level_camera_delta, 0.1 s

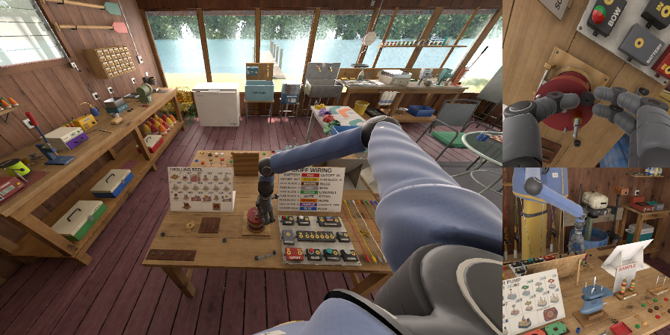R 70 834 564, 0 100 0, 41 0 -91, 20, tips 0 -22 158, 15 20 160, -15 21 160. Base. Camera 936, 0 63 77, 100 0 0

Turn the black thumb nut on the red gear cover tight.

R500500500500452500495t500504500i500497501m500496500 B500500500
